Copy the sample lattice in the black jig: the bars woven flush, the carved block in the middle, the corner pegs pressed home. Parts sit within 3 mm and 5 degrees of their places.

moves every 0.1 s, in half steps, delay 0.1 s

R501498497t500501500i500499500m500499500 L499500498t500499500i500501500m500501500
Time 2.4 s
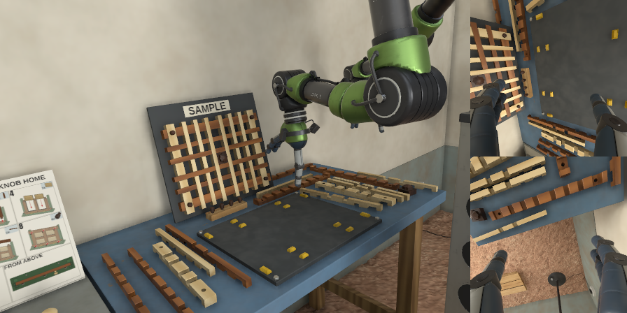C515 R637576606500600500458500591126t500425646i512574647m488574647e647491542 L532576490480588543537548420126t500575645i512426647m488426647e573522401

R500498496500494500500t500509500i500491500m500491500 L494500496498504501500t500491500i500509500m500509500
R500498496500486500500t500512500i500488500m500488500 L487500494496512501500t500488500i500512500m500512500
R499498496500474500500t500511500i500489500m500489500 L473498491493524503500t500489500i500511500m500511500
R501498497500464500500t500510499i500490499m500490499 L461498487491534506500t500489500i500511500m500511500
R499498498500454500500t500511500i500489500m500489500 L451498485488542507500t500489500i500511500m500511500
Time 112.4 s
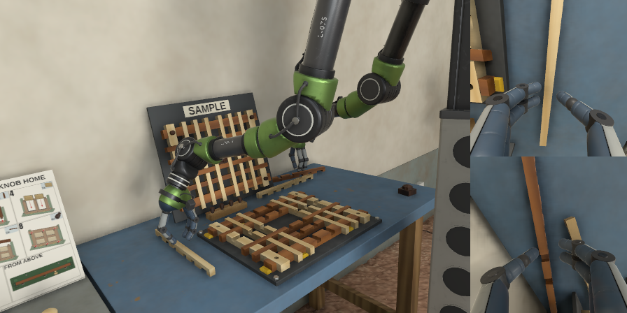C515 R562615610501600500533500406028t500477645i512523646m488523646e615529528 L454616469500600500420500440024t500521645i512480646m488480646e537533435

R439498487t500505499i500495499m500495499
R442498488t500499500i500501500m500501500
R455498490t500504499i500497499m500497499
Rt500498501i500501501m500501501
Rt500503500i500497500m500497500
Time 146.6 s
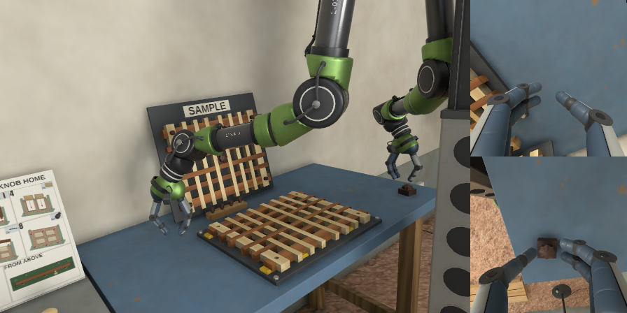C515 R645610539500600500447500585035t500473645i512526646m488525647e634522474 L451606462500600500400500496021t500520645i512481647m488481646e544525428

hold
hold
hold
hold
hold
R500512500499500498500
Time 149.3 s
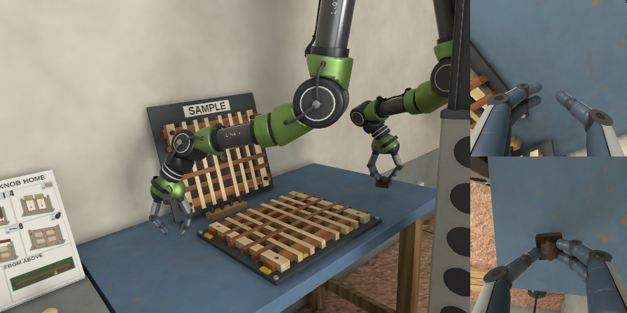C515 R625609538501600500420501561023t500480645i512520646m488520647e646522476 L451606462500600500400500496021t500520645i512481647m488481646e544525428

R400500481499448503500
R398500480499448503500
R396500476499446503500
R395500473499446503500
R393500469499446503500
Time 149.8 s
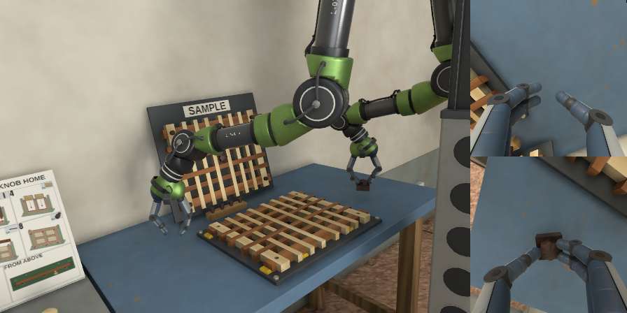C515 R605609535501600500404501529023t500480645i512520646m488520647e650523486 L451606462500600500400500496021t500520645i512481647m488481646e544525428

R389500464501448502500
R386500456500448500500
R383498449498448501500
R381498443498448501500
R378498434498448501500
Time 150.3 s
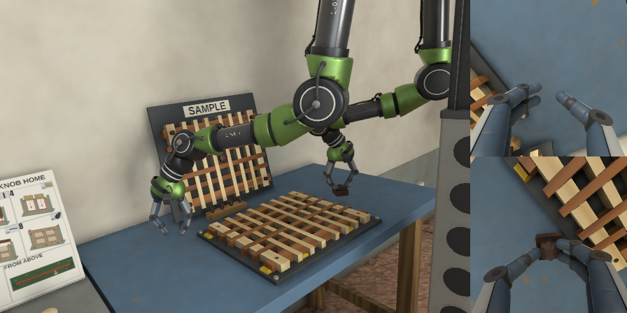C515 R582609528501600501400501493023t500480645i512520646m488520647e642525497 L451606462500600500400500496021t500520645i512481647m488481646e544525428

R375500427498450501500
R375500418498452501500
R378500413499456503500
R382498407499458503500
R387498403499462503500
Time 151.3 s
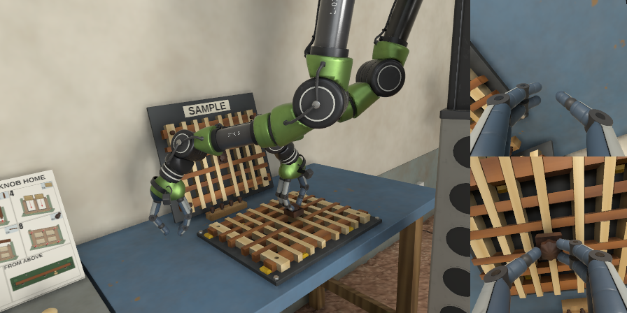C515 R537609495500600501418501443023t500480645i512520646m488520647e603520496 L451606462500600500400500496021t500520645i512481647m488481646e544525428

hold
hold
hold
hold
hold
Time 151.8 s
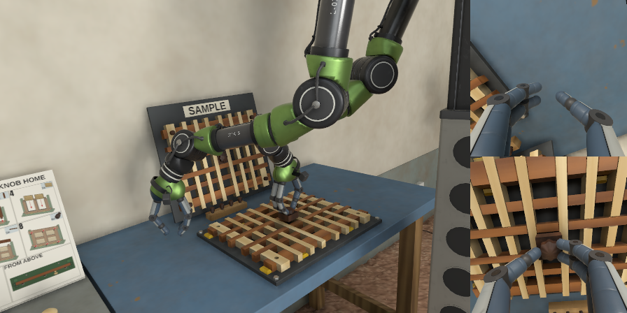C515 R533609490500600500420500440023t500480645i512520646m488520647e596517493 L451606462500600500400500496021t500520645i512481647m488481646e544525428

R503502501497500503500
R505508502496498506500
R505516502
R505520502
R504520500
R503520501
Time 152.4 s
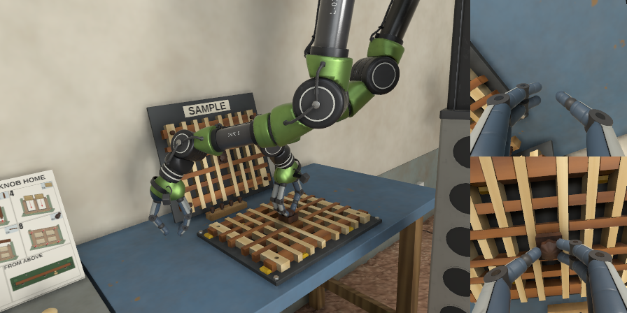C515 R533611491498600498421497439023t500480645i512520646m488520647e598518494 L451606462500600500400500496021t500520645i512481647m488481646e544525428

R502522499
R502520499
R502514499
hold
hold
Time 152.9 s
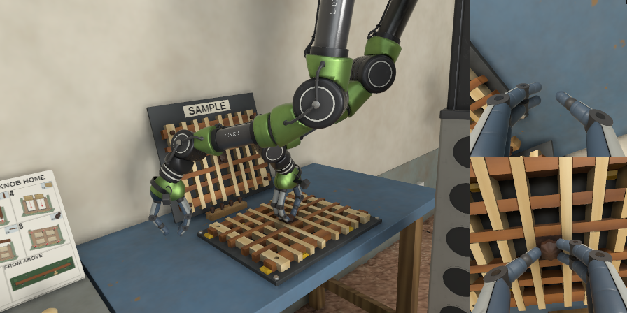C515 R533615491498600498421497439023t500480645i512520646m488520647e595516493 L451606462500600500400500496021t500520645i512481647m488481646e544525428

R503500501
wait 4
R503500501
hold
hold
Rt500507498i500494498m500493498 L503474501
Rt500499500i500499500m500499500 L503448501
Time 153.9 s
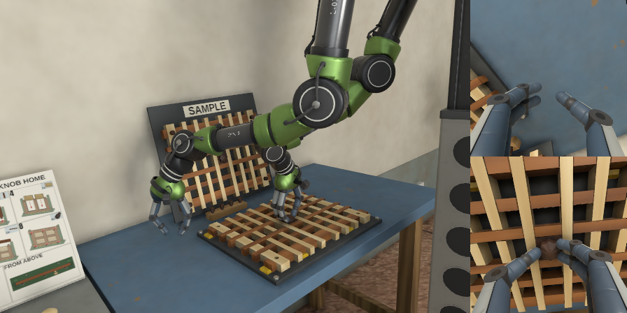C515 R533616491498600498421497439023t500480645i512520646m488520647e595516493 L451606462500600500400500496021t500520645i512481647m488481646e544525428

R504498500t500498500i500501500m500501500 L503412501
R503492501t500497500i500503500m500503500 L504386499
R498474507500498500500t500497500i500504500m500504500 L502366499
R488452513500496500500t500502500i500498500m500497499 L504358499
R469430531500490500500t500509498i500492499m500491498 L504356500
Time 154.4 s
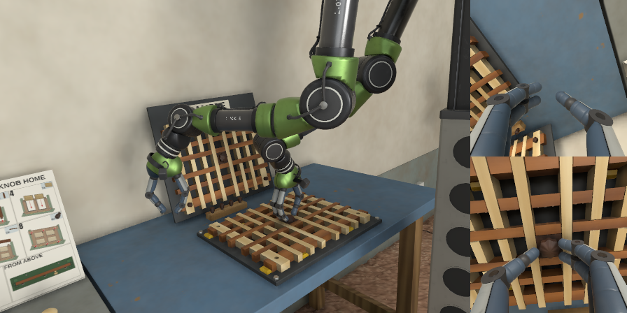C515 R533615491498600498421497439029t500477645i512523646m488523647e595517493 L451590462499600500400500496021t500520645i512481647m488481646e548525427

R450416548500484500500t500515495i500487496m500486496 L504362500
R434412567502478499500t500499500i500500501m500501500 L503380501
R422412576502474499500t500502500i500498500m500498500 L502406499
R416414582502472499500t500494503i500504502m500505502 L502440499
R415416585502470499500
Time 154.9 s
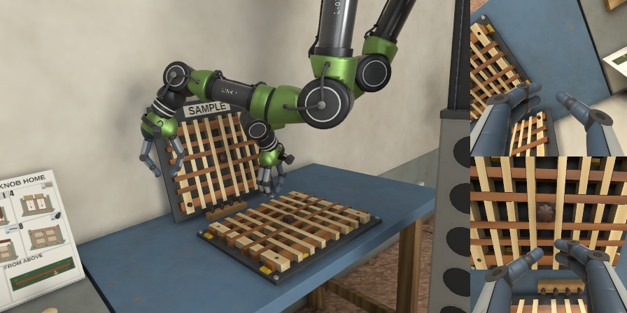C515 R522598502499600498429498429016t500483644i512517646m488516645e593516496 L451564462499600501400499496021t500520645i512481647m488481646e547525427

R415416585502470499500
R417416584504470499500 L504492500
R417416584504470499500
R415416585504472500500
R417418584503472501500
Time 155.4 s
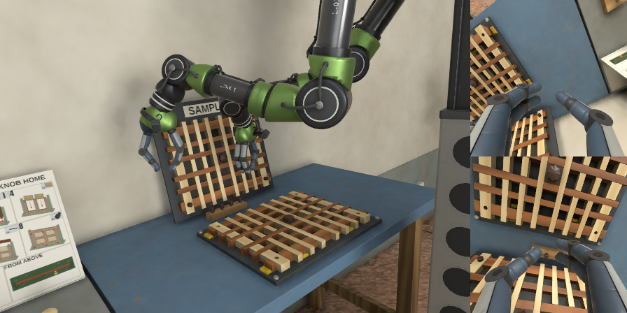C515 R505582519500600499445499416020t500481645i512518646m488518646e581509501 L451561462500600500400500496021t500520645i512481647m488481646e546525427

R420422581503472501500
R433432569502476499500
R448446555502482499500
R468464534
R485480517501494502500
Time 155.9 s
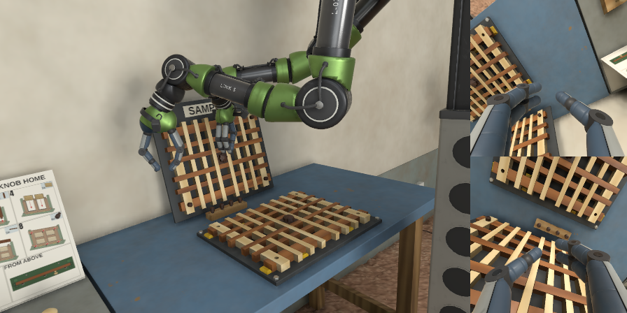C515 R491569533501600500459500409020t500481645i512518646m488518646e569498507 L451561462500600500400500496021t500520645i512481647m488481646e546525427

hold
hold
hold
hold
hold
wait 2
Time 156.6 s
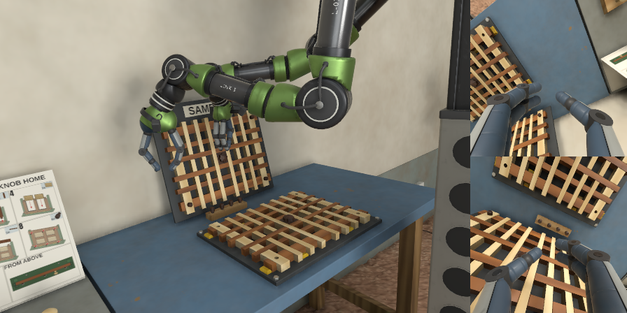C515 R489567534500600500461500408020t500481645i512518646m488518646e567497508 L451561462500600500400500496021t500520645i512481647m488481646e546525427

hold
R504500500 L503500501
R504508500e496506501 L503508501e494510502
R504522500e496520501 L503522501e494524502
R504538500e496536501 L503536501e496540501
R503552501e494544502 L503550501e496550501
R503564501e492548501 L502562499e498554501
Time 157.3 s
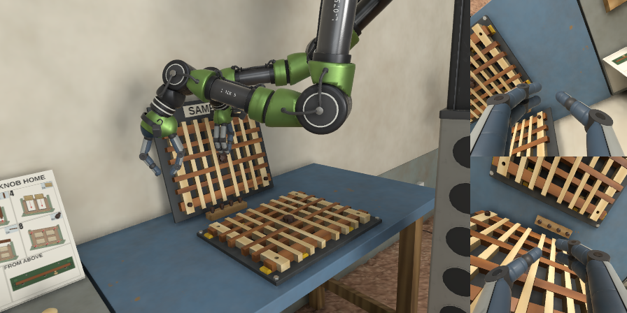C515 R489572534500600500461500408020t500481645i512518646m488518646e567499508 L451565462500600500400500496021t500520645i512481647m488481646e546528427

R502562499e494550500 L504562499e498556501
R504562499e494550500 L504562499e498556501
R504554499e496552501 L504556500e498556501
R504554500e496552501 L504556500e496556501
R504554500e496552501 L504556500e496556501
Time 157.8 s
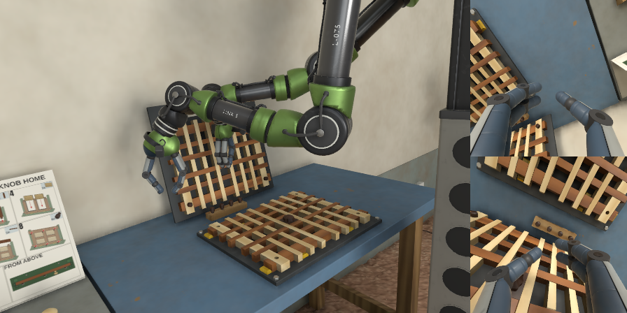C515 R489584534500600500461500408020t500481645i512518646m488518646e567510508 L451577462500600500400500496021t500520645i512481647m488481646e546539427

R504554500e496552501 L502554499e496556501
R504554500e496552501 L502554499e496556501
R502552499e496552501 L502550499e496556501
R502552499e496552501 L503550501e496556501
R502554499e496552501 L503554501e496556501
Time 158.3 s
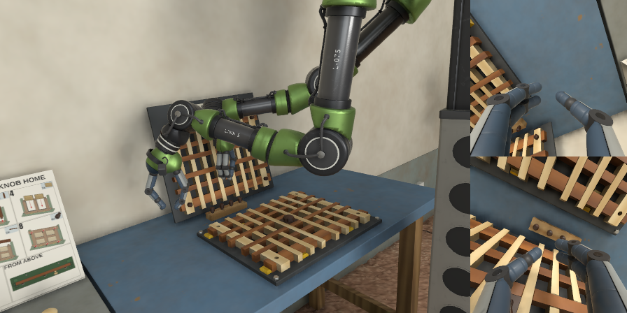C515 R489595535500600500461500408020t500481645i512518646m488518646e567521508 L451589462500600500400500496021t500520645i512481647m488481646e546549427

R504554500e496552501 L503554501e496556501
R504554500e496552501 L504554499e496556501
R504552500e496552501 L504552499e496556501
R504552500e496552501 L504552499e496556501
R504548499e498554501 L502548499e494556502
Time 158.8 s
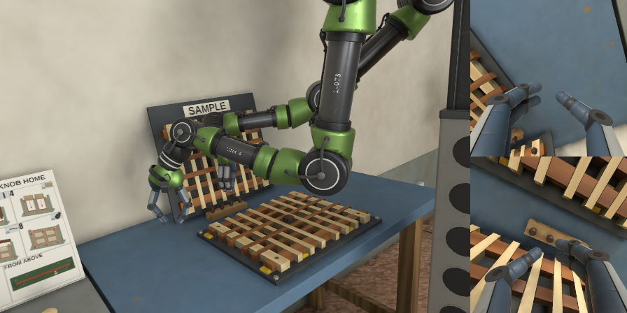C515 R489606535500600500461500408020t500481645i512518646m488518646e567532508 L451599462500600500400500496021t500520645i512481647m488481646e546560427

R502540499e500556500 L503540501e493554503
R502526499e498540501 L503526501e493540503
hold
hold
hold
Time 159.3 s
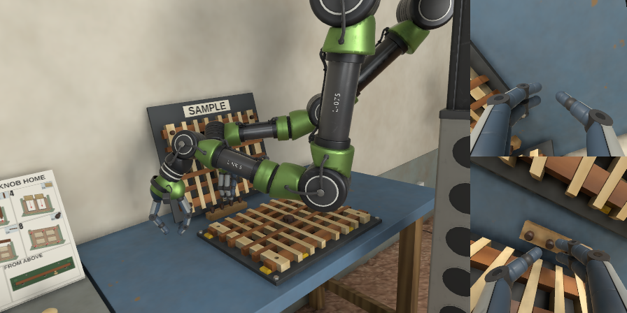C515 R489612534500600500461500408020t500481645i512518646m488518646e567541508 L451606462500600500400500496021t500520645i512481647m488481646e546570428

R504500500
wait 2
R504510500
R504520500500498500500t500503500i500496500m500497500
R504528500t500504500m500496500
R504528499i500495500m500496500
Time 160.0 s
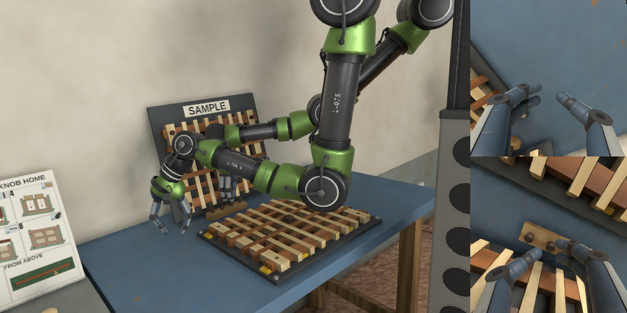C515 R489614535500600500461500408018t500482645i512517646m488517646e567541508 L451606462500600500400500496021t500520645i512481647m488481646e546570428

R504520499500500500500t500504500i500495500m500496500
R504512499t500504500i500495500m500496500
Rt500504500i500495500m500496500
Rt500502500i500495500m500496500
Ri500499500m500499500
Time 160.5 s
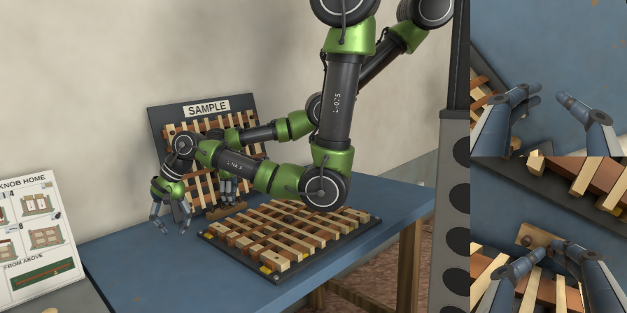C515 R489617534500600500461500408008t500487645i512511647m488512647e566540508 L451606462500600500400500496021t500520645i512481647m488481646e546570428

Rt500504498i500497498m500497498
R504496500t500505498
R507480502500498500500t500506498i500496498m500496498
R519460503500496500500 L503498503
R550450508500488500500 L511498517
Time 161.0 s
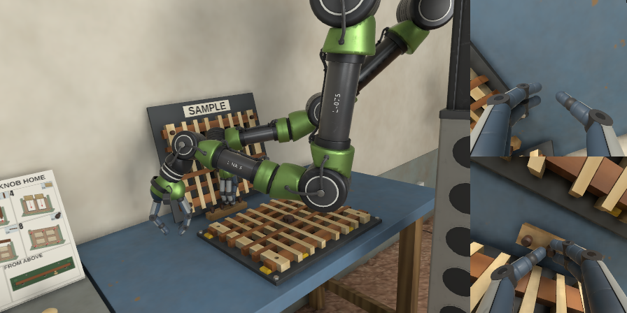C515 R490616534500600500462500408006t500488645i512511646m488512646e567541508 L451606462500600500400500496021t500520645i512481647m488481646e546570428

R584452512500480500500m500495499 L520500540500498500500
R616466517500472500500 L533500569
R634480518500468500500 L543502593500496500500
R644490521500466500500 L550502611500496500500
R645496520500464500500 L553504619500496500500
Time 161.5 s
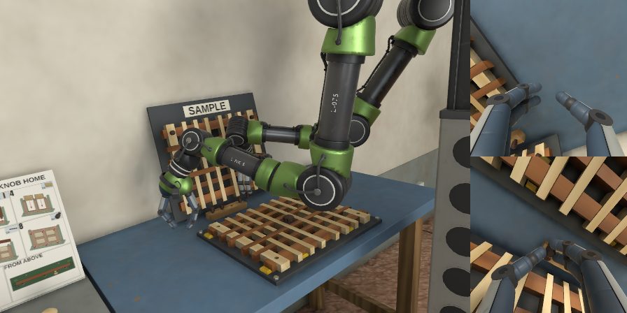C515 R507609537500600500476500403006t500488645i512510646m488512647e586556507 L456606473500600500400500495021t500520645i512481647m488481646e546570429

R645498520500464500500 L554504623500496500500
R644500521502464499500 L555504624500496500500
R641500520501466497500 L556502626500496500500
R634500518501468497500 L556502626500496500500
R614504516500472500500 L555502624502496499500
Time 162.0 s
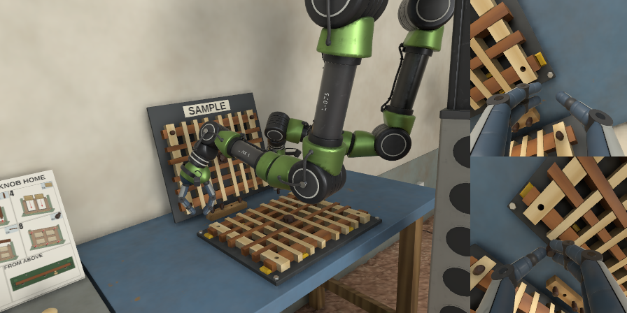C515 R535609541500600500500500400006t500488645i512510646m488512647e615568504 L467607497500600500400500492021t500520645i512481647m488481646e543569436

R589506513500478500500 L555504624502494499500
R556506506 L554508621
L551512613500496500500
L540518592
L531522567500498500500
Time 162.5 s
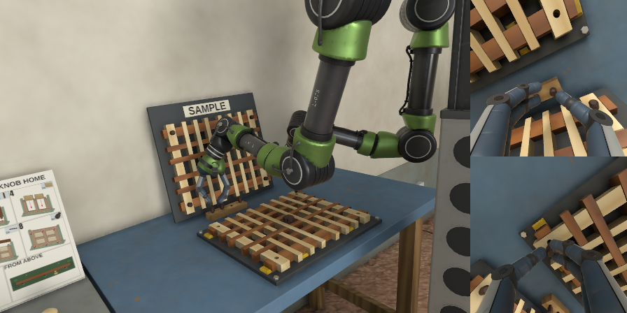C515 R549610542500600500512500401006t500488645i512510646m488512647e632570501 L477609521500600500401500489021t500520645i512481647m488481646e540566448

L520518540502498499500
R502498499
hold
hold
hold
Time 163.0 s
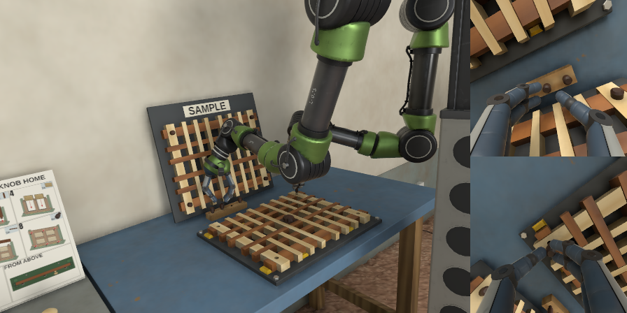C515 R549610542500600500512500401006t500488645i512510646m488512647e633570501 L480612528500600500401500488021t500520645i512481647m488481646e539564454

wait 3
R499498498 L499500498
hold
hold
R501500497
L501498497
hold
hold
R502504499501500502500 L504510499
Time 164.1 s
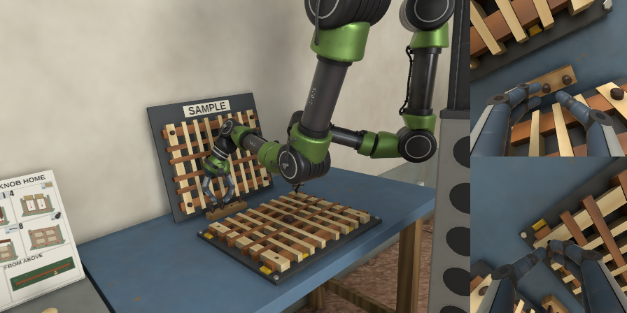C515 R549610542500600500512500401006t500488645i512510646m488512647e632570501 L480612528500600500401500488021t500520645i512481647m488481646e539564454

R504510500500500504500 L504520499t500497500i500504500m500503500
R504516500 L504528499t500496500i500505500m500504500
R504516500 L502530499i500505500
R502512499 L502522499t500496501i500505500m500504501
Lt500496501i500505500m500504501
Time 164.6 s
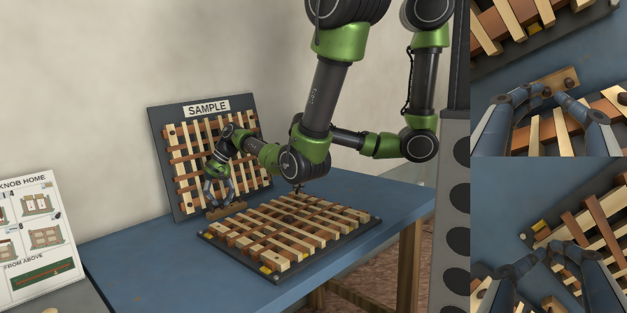C515 R549612543499600500512500401006t500488645i512510646m488512647e634571500 L480615527500600500401500488016t500517645i512484647m488484646e539564454

Lt500496500i500505500m500505500
Lt500494500i500505500m500506500
Lt500498499i500501499m500502499
Lt500496498i500503498m500503498
R502502499t500507497i500495498m500493497 Lt500494497i500504498m500505498
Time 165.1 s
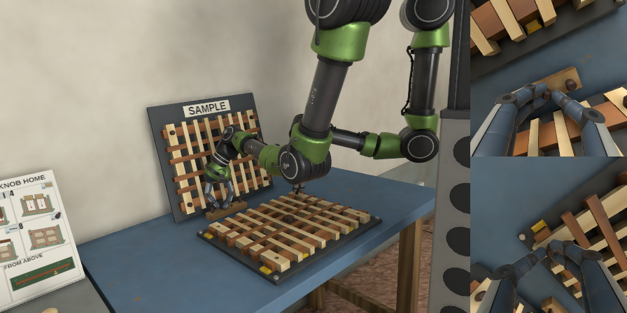C515 R549613543498600500512500401006t500488645i512510646m488512647e634570500 L481617527500600500401500488007t500513646i512489647m488488648e539564454

R502510499t500514494i500490496m500488495 Lm500505498
R502518499t500513494
Rt500504499i500497499m500496499
Rt500498501i500502501m500501501
R502506499t500496501i500504501m500503501
